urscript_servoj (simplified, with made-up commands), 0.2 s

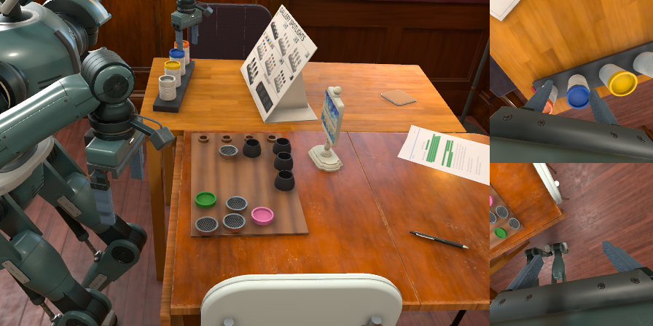R joints 109 67 -83 106 -75 111 -137, 399 -330 319, 1 0 -100, 0 -100 0, 110. L joints 77 112 -86 77 96 -83 -60, 187 717 146, 0 2 -100, -42 -91 -2, 67. Torso joints 338. Base. Camera 693 -911 838, -13 80 -58, 98 20 5
right: servoj([1.9055, 1.1636, -1.4399, 1.8573, -1.3128, 1.9409, -2.3907])
right: rq_move(0)
left: servoj([1.3363, 1.9532, -1.4968, 1.3402, 1.6740, -1.4402, -1.0491])
left: rq_move(99)
set_torso([0.338])
set_base([0.000, 0.000, 0.0000])

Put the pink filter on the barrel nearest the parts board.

left: servoj([1.3169, 1.9638, -1.4741, 1.5424, 1.6636, -1.4305, -0.8478])
set_base([0.000, 0.000, 0.0001])
